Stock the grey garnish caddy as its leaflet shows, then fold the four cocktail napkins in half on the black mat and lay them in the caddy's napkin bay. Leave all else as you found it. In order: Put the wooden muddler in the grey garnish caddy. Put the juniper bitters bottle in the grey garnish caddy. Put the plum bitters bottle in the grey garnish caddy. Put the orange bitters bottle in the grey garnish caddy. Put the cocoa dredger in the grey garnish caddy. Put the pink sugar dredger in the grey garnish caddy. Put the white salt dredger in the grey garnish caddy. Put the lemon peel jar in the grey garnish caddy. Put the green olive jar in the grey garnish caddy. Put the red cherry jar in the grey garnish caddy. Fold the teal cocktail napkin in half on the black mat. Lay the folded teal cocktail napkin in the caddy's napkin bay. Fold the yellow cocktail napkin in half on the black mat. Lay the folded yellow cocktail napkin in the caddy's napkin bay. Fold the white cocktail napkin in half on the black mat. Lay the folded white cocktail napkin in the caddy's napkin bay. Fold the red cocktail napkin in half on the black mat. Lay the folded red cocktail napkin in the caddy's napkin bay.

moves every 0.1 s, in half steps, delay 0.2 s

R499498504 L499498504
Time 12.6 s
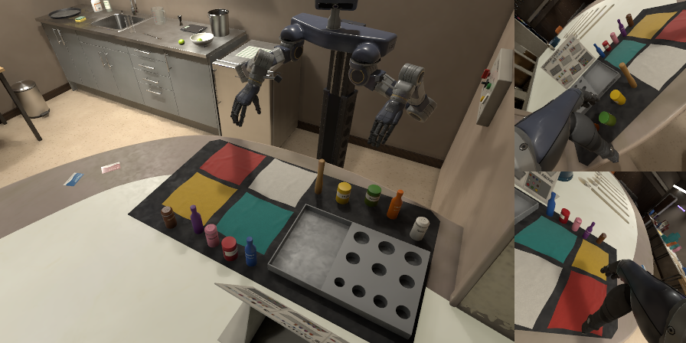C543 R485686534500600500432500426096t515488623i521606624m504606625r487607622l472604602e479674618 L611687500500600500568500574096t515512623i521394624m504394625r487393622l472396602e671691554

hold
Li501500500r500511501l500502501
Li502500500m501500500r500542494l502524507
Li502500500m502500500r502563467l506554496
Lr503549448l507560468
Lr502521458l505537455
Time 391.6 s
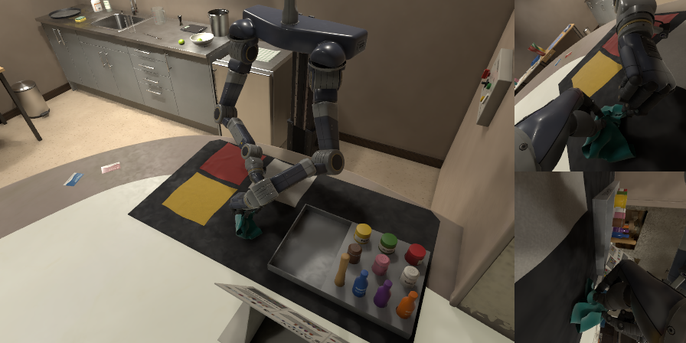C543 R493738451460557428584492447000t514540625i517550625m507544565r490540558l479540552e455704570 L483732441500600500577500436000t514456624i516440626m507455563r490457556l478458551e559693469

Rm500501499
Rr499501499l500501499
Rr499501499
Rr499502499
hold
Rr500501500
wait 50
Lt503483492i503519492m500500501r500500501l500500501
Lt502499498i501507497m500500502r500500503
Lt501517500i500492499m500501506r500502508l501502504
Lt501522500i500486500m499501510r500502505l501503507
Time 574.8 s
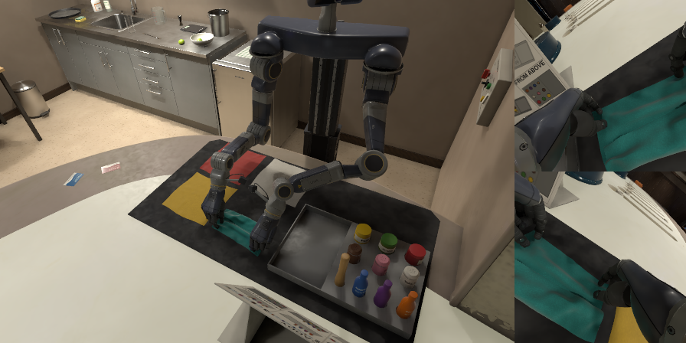C543 R458746444512599496452502412000t515545625i515572626m506543574r490540566l478539560e494710540 L495746418490599508550498586000t515456625i515427626m506457574r490460566l479461560e591682451

Rt502517493i503477494 L502506502t501488496i502516497m500500497r500500497l500500498
Rm500500497r500500497l501500497 Lt501483493i502522495
Rm500500497r500500497l501500497 L503504505t501486494i502519495m500500497r500500497l501500497
Rm500500497r500500497 Lt501487494i502515495m500500497r500500497
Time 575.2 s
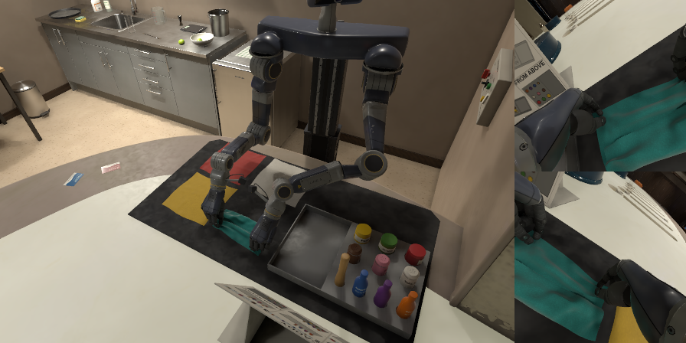C543 R458746444512599496452502412000t516551623i516566625m506544572r490540563l479539557e494710540 L495746418490599508550498586000t516448622i516435625m507456572r490460564l479461558e590682451

Rm500500497r500500497l500500498 Lt499506502i499498501m500501500r500500499l501500500
R502498502500500500500m500500497r500500497l500500498 L502498502500500500500i500502501m500501503r500500504l500500503
Rm500500497l500501498
Rm500500497r500501498 L502500500i501504500
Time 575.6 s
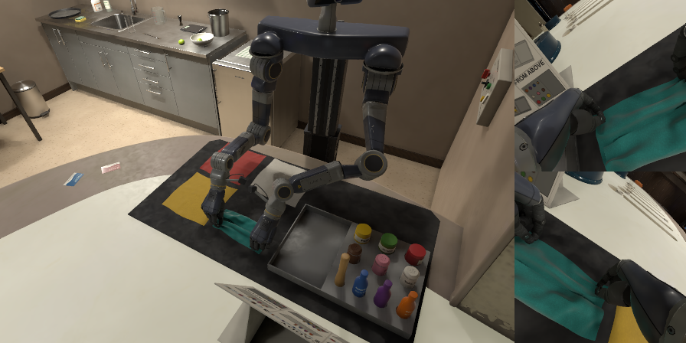C543 R458746444512599496452502412000t516551623i516566625m506544568r490540560l479539554e494710540 L495746418490599508550498586000t516449623i515436625m507456571r490460562l479461557e590682451

R502500500m500500497l500501499 Li501506500
Rr500501499l500501499
Rm500500497r499501499 Li500507499
Rm500501498l500501499 Li500508499
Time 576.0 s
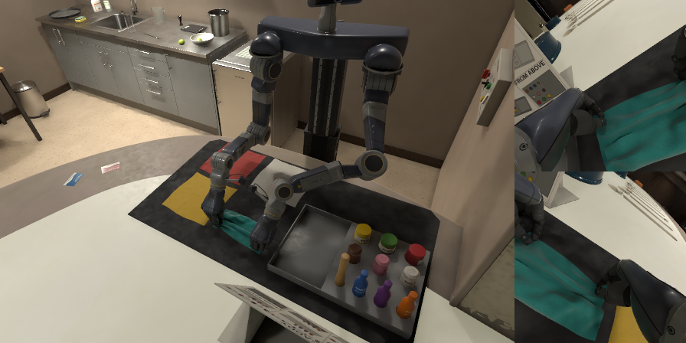C543 R458746444512599496452502412000t516551623i516565625m506544565r490541558l479541552e494710540 L495746418490599508550498586000t515453624i516439626m507457574r490460566l479461559e590682451

Rr500501499 Li501507499
Rr500501499 Li501508499
Rr500501499 Li501509499
Rr500501499 Li501509498
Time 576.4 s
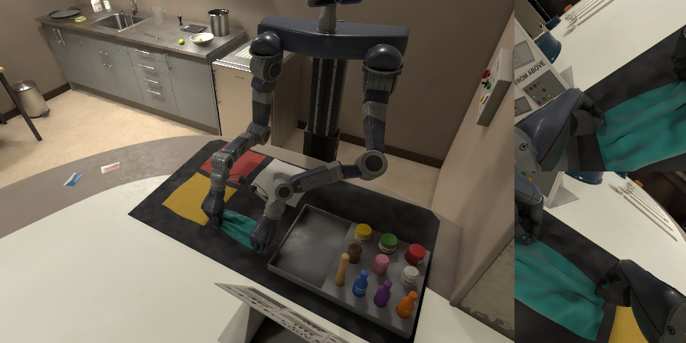C543 R458746444512599496452502412000t516551623i516565625m506545563r490542556l478542551e494710540 L495746418490599508550498586000t515455625i516442627m507457574r490460566l479461559e590682451

hold
Li501504499
Lt501506501i500496500
L502500502498500502500t501513500i499484501
Lt500522499i498482500
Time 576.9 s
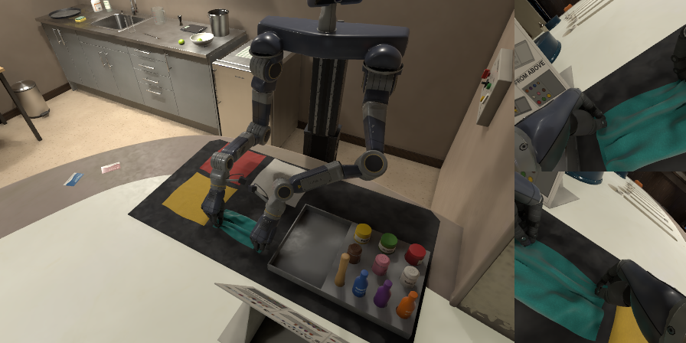C543 R458746444512599496452502412000t516551623i516565625m506545563r490543556l478542551e494710540 L495746418490599508550498586000t515456625i516445627m507457574r490460566l479461559e590682451

Lt500522498i499482498
Li499481496
L500502500t500506500i500487496
Lt500501501i500498500
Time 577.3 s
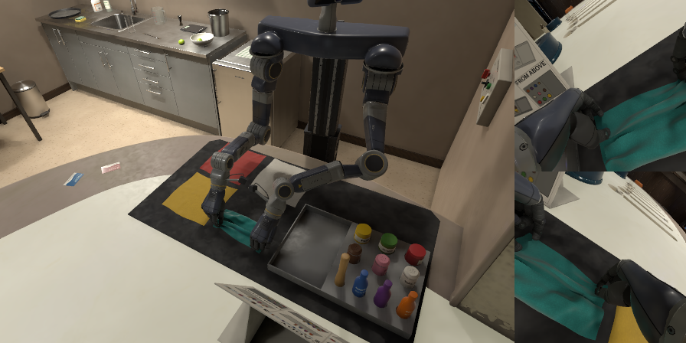C543 R458746444512599496452502412000t516551623i516565625m506545563r490543556l478542551e494710540 L495746418490599507550499586019t515477624i515430626m507457574r490460566l479461559e591682451

Lt500499501i500504502
Li500505502
Lt500499500
Lt500499500i500502500
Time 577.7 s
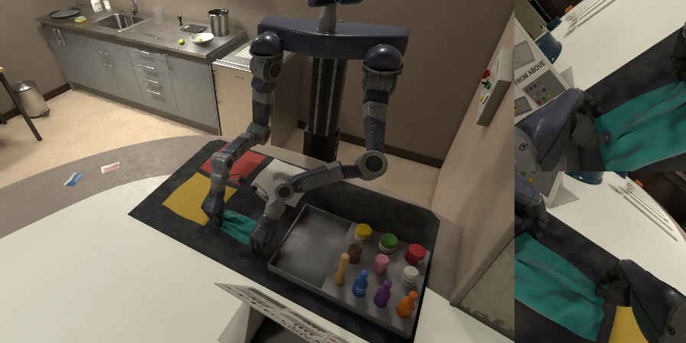C543 R458746444512599496452502412000t516551623i516565625m506545563r490543556l478542551e494710540 L495746418490599507550499586023t515480624i515426625m507457574r490460566l479461559e591682451

hold
hold
hold
hold
Lt501498500
L502502502
hold
L502504502
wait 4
L502504500498500502500
hold
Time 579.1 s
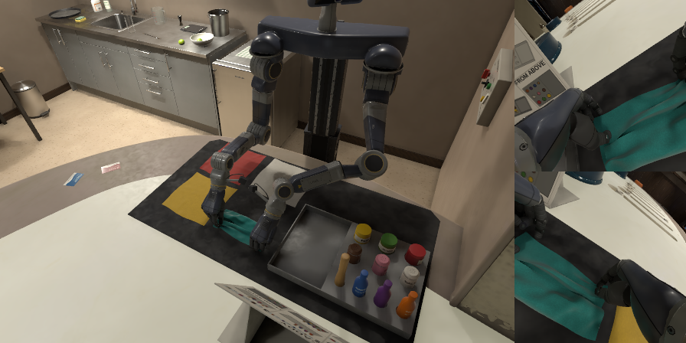C543 R458746444512599496452502412000t516551623i516565625m506545563r490543556l478542551e494710540 L495746418490599507550499586022t515479625i515427625m507457574r490460566l479461559e591682451

hold
hold
hold
Lt501498499
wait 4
Lt501497500
hold
hold
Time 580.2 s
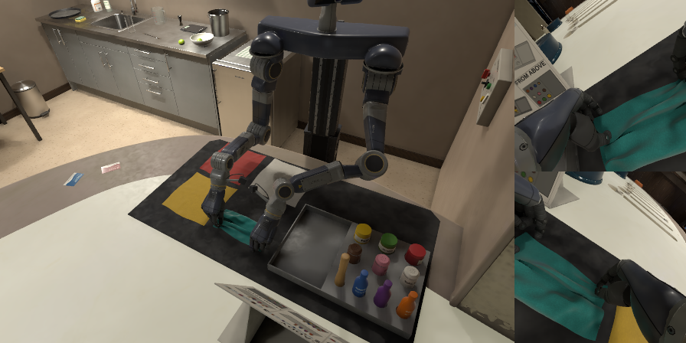C543 R458746444512599496452502412000t516551623i516565625m506545563r490543556l478542551e494710540 L495746418489599507550500586022t515479625i515427625m507457574r490460566l479461559e591683451

hold
Lt501497501
hold
hold
hold
hold
hold
Lt501497499
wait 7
Lt500497500
hold
hold
hold
hold
Lt501496499
hold
hold
hold
hold
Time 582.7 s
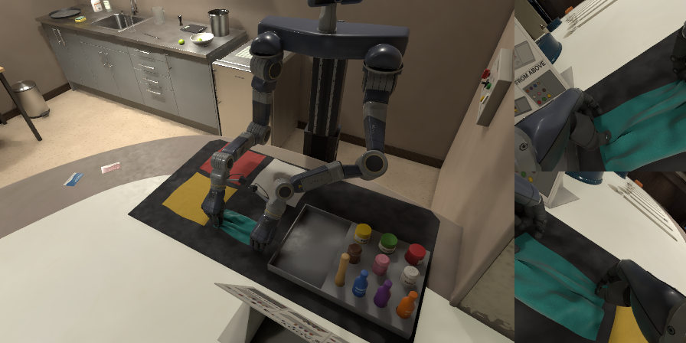C543 R458746444512599496452502412000t516551623i516565625m506545563r490543556l478542551e494710540 L495746418489599507550500586021t515478624i515428625m507457574r490460566l479461559e591682451

hold
hold
Lt501498500
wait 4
Lt500498501
L502504500500500498500
L502506500502500498500
L502506500502500498500
hold
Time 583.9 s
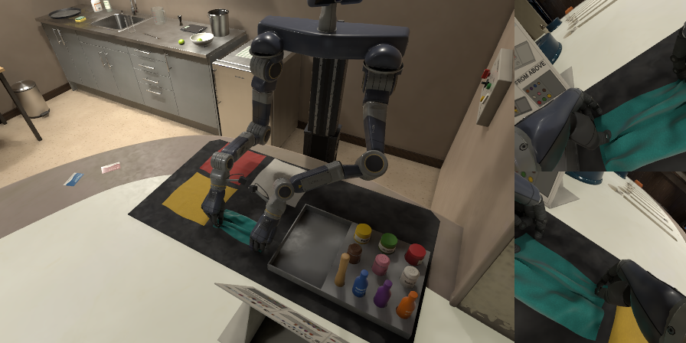C543 R458746444512599496452502412000t516551623i516565625m506545563r490543556l478542551e494710540 L495746418490599507551499586021t515478625i515428625m507457574r490460566l479461559e590682451

hold
Lt500499499
L502506502
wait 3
Lt500497500i500501500
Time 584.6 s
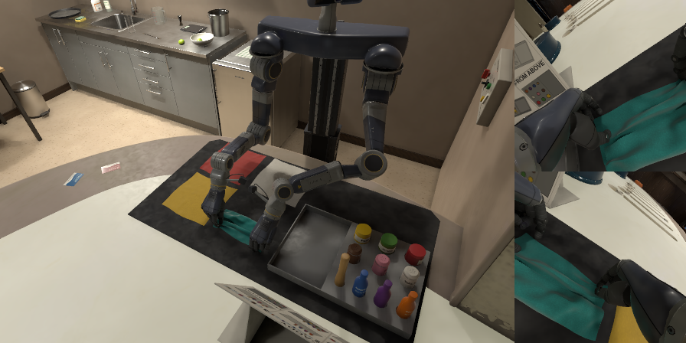C543 R458746444512599496452502412000t516551623i516565625m506545563r490543556l478542551e494710540 L495746418490599508551498586020t515478624i515428625m507457574r490460566l479461559e590682451

Lt500495500i500504500
hold
Lt500495500
Lt500495500i500505500
Li500505500
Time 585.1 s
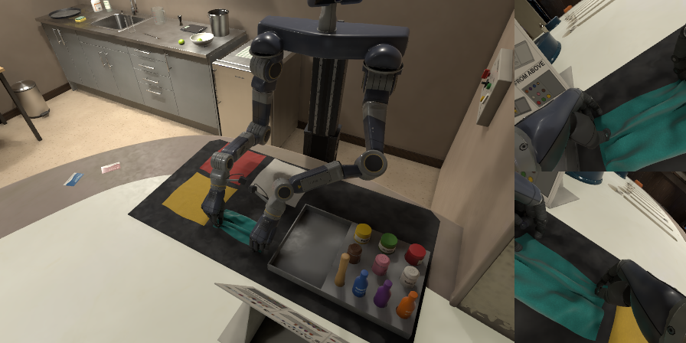C543 R458746444512599496452502412000t516551623i516565625m506545563r490543556l478542551e494710540 L494746418490599507551499586017t515475624i515429625m507457574r490460566l479461559e590682451

Lt500494500i500506500
L503506505t499495500i500507500
Lt499496500i500508500
Lt500495500i501509499
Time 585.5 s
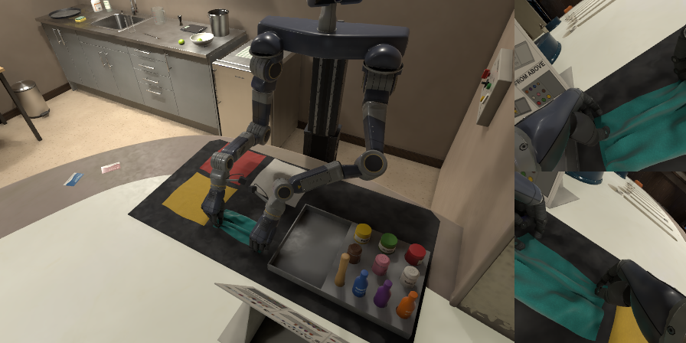C543 R458746444512599496452502412000t516551623i516565625m506545563r490543556l478542551e494710540 L494746418490599507551499586011t515470625i515431626m507457574r490460566l479461559e590682451

Lt500495500i501511499
Lt500495500i501512499
Lt500495500i501511499
Lt500495499i502513498
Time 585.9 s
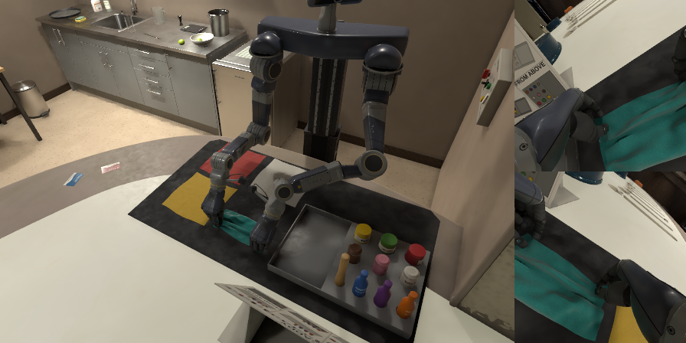C543 R458746444512599496452502412000t516551623i516565625m506545563r490543556l478542551e494710540 L494746417490599507551499586004t515464625i515434627m507457574r490460566l479461559e590682451

Lt500495500i502513498
L505506507t500494500i502511498
Li501510497
L503506507t500495500i501506499
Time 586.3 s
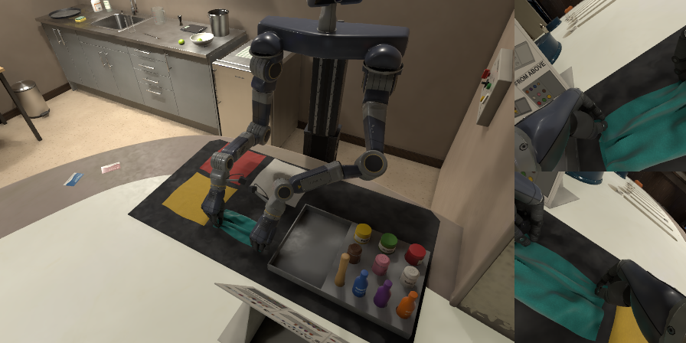C543 R458746444512599496452502412000t516551623i516565625m506545563r490543556l478542551e494710540 L494746417490599507551499586000t515458625i516444627m507457574r490460566l479461559e590682451

Lt501494497i502509497
Lt502483493i504521492m500500497r500500497l500500498
Lt503474488i505530486
Lt503473488i506530485m500500497r500500497l501500497
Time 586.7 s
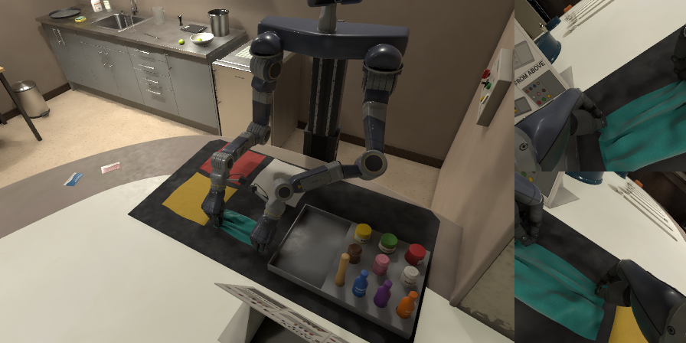C543 R458746444512599496452502412000t516551623i516565625m506545563r490543556l478542551e494710540 L495746418490599508551498586000t515456625i517446626m507457574r490460566l479461559e590682451

L504506503m500500497r500500497
Lm500500497r500500497l501500498
Lm500500497r500500497l500500498
Lm500500497r500500497l500500498
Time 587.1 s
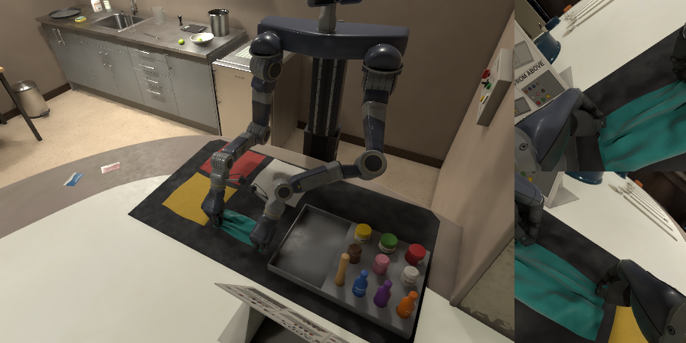C543 R458746444512599496452502412000t516551623i516565625m506545563r490543556l478542551e494710540 L494746418490599508551498586000t513456625i517449626m507457569r490460561l479461556e590682451

Lm500500497l500500498
Lm500500497r500499498l500499498
Ll500499498
Lm500499498r499499498
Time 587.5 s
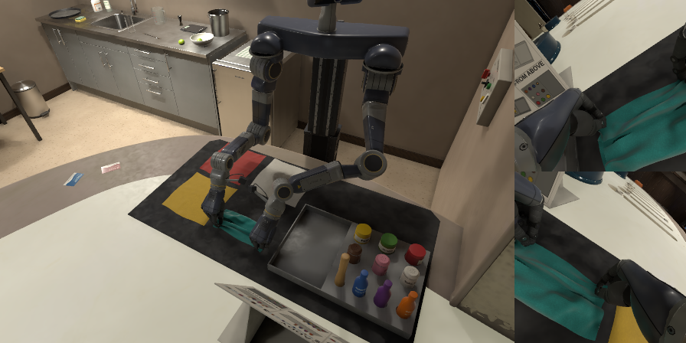C543 R458746444512599496452502412000t516551623i516565625m506545563r490543556l478542551e494710540 L494746418490599508551498586000t513456625i517448626m507457565r491460558l479460553e590682451

Lr499499499l500499499
Lm500499499l500499499
Lr500498499
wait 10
L502498500500500500500
hold
hold
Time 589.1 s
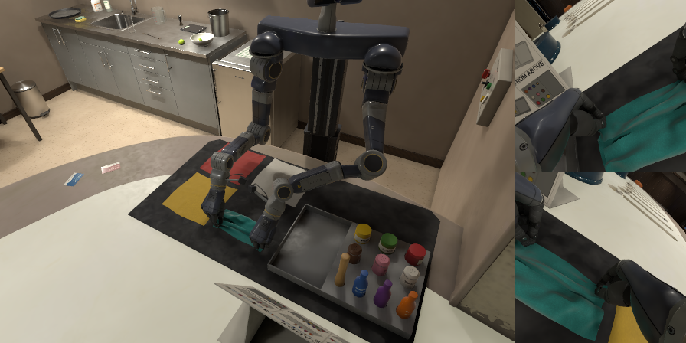C543 R458746444512599496452502412000t516551623i516565625m506545563r490543556l478542551e494710540 L494746418490599508551498586000t513457625i517449626m507455563r490457556l478459551e590682451

hold
L502500502
L502502502t504481492i503519491m500500501r500500501l500500501
L504504503t503504499i500496499m500501506r500501504l501501503
Lt503522500i498478500m500502508r500502508l501502507
L504504503t502528500i498477500m500500506r500502507l500501504
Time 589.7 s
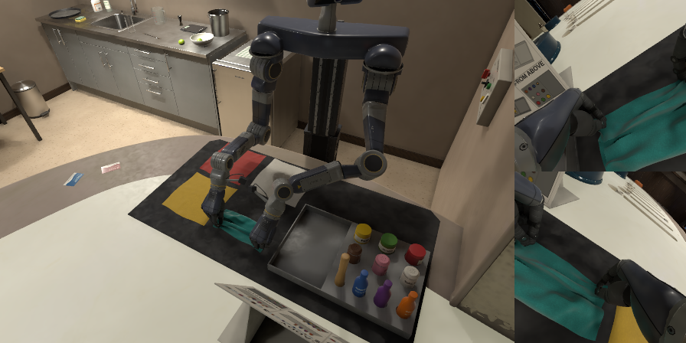C543 R458746444512599496452502412000t516551623i516565625m506545563r490543556l478542551e494710540 L494746418490599508551498586000t513457624i518448626m507456565r490458558l478459552e590682451

Lt501529499i497473499m500500506
Lt500522498i498482499m500500502r500500502l500500502
Lt500514498i498486499m500500503r500500502l500500502
Lt499501500i499492500
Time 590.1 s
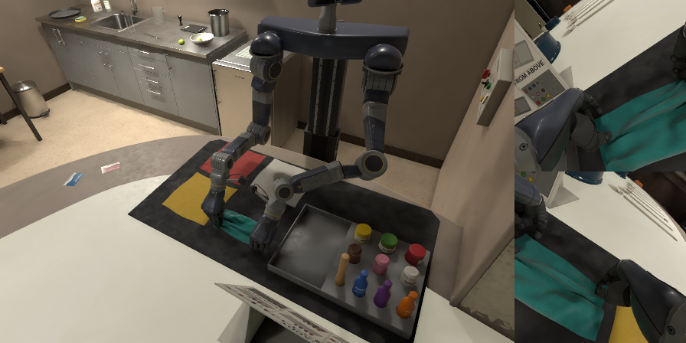C543 R458746444512599496452502412000t516551623i516565625m506545563r490543556l478542551e494710540 L495747418490599508551498586029t516484624i515425624m507457573r490460564l478460557e590682451

Lt499494501l500500501
Lt500493502i500498501
L500502500t500495501i500499501
Lt500496501i500500501l501501501
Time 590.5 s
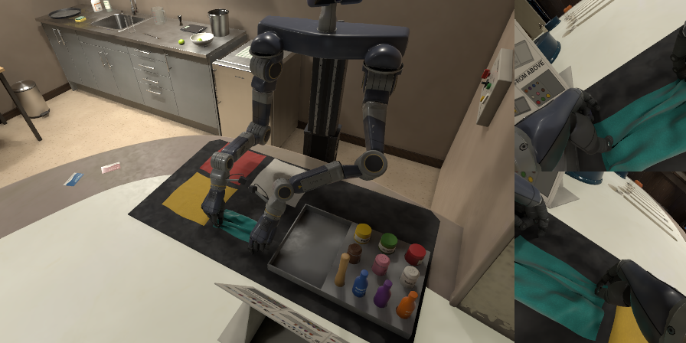C543 R458746444512599496452502412000t516551623i516565625m506545563r490543556l478542551e494710540 L495747418490599508551498586036t515488624i514417624m507457575r490460566l478460559e591682451

Lt500495500i500501501
Lt500495500i500501501
L500504500t500495500i501502501
L502504500i501502500
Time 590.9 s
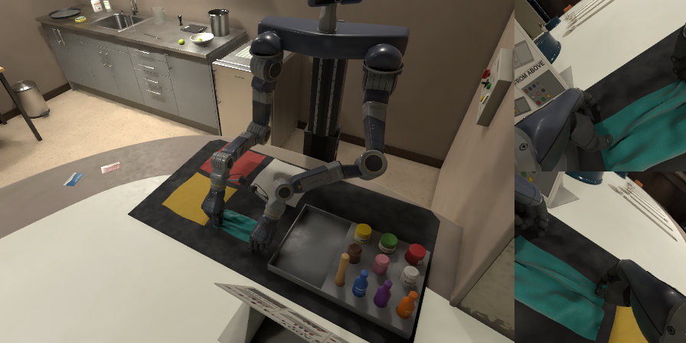C543 R458746444512599496452502412000t516551623i516565625m506545563r490543556l478542551e494710540 L494746418490599508551499586032t515484625i514419625m507456575r490460566l479461560e590682451

L502504500
L502504502502500498500i500501500
Lt500499499i500502500
L502504502t500500499
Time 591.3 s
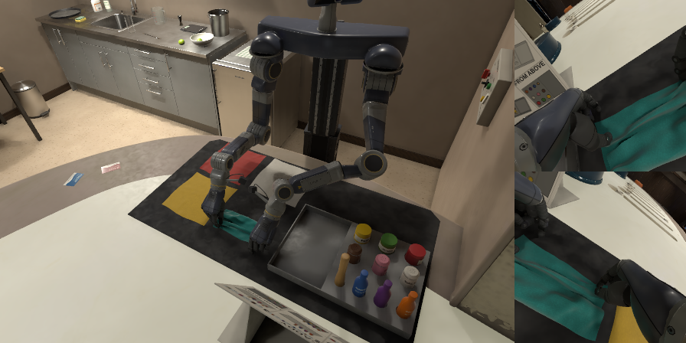C543 R458746444512599496452502412000t516551623i516565625m506545563r490543556l478542551e494710540 L494746417490599508551498586029t515483625i515420625m507456575r490460566l479461560e590682451

L502504502t500502500
Li501502500
Li501502500
hold
Li501503500
hold
Li500503500
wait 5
Li501504500
hold
hold
hold
hold
Li500504500
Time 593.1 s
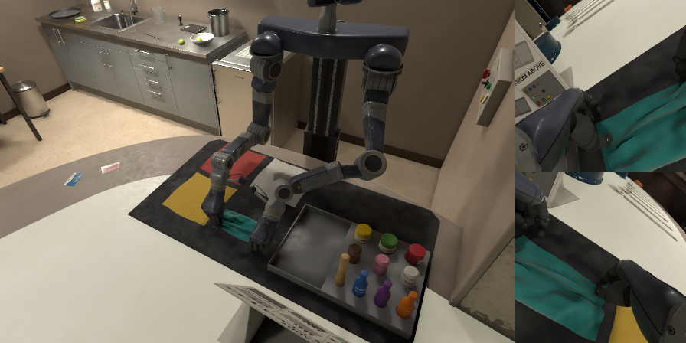C543 R458746444512599496452502412000t516551623i516565625m506545563r490543556l478542551e494710540 L494746417490599508551498586030t515484624i515422626m507456575r490460566l479461560e590682451

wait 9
Li501504499
hold
hold
hold
Li500502500
Lt500501500
hold
Li500501501
hold
hold
Li499500500
hold
Li500499500
hold
hold
Li500498500
hold
hold
Li500498500
hold
Li500498500
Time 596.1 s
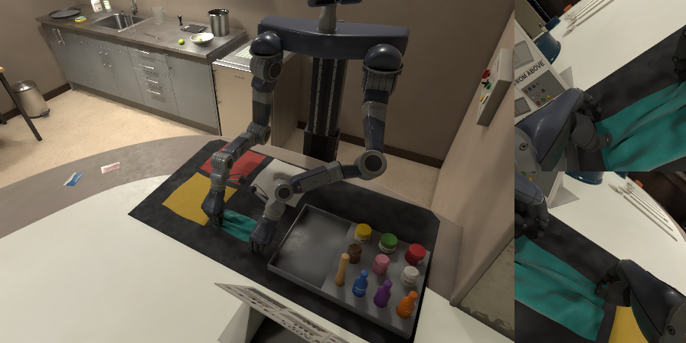C543 R458746444512599496452502412000t516551623i516565625m506545563r490543556l478542551e494710540 L494746417490599508551498586029t515484624i515423625m507456575r490460566l479461560e590682451

Li500497500
L502504502500500500500
L502506502i500497501
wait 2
L502506502500500500500
Li500496500
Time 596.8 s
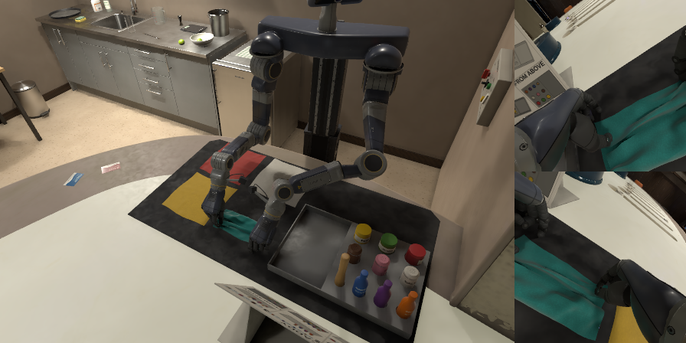C543 R458746444512599496452502412000t516551623i516565625m506545563r490543556l478542551e494710540 L494746417490599507551499586029t515484624i515423625m507456575r490460566l479461560e590682451

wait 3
Lt500495500i500503500
Li500504500
hold
Lt500495500i500505500
Lt500494500
Li500505500
Lt500499500i500506500
Li500506500
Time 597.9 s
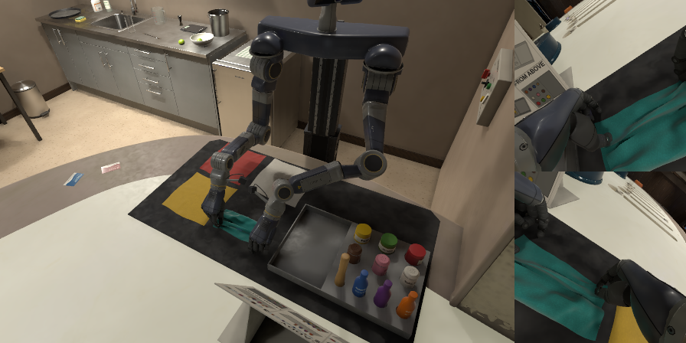C543 R458746444512599496452502412000t516551623i516565625m506545563r490543556l478542551e494710540 L494746417489599507551499586028t515483625i515425626m507456575r490460566l479461560e590682451

L504506503i501507500
L504506503i501508499
Li501509499
hold
Li500506500
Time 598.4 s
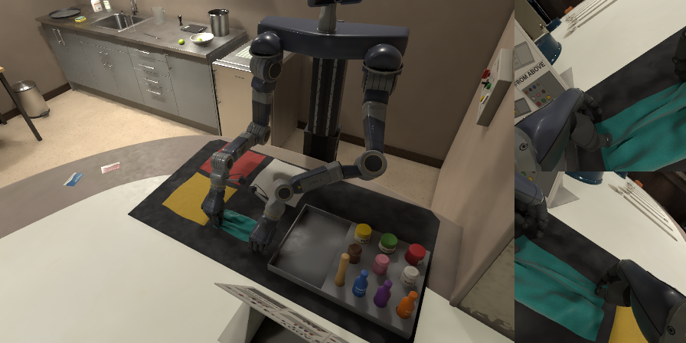C543 R458746444512599496452502412000t516551623i516565625m506545563r490543556l478542551e494710540 L494746417489599507551499586025t515484625i515431626m507456575r490460566l479461560e590682451

Li500504500
Li500505500
Li500506500
Li500506500
Li501507500
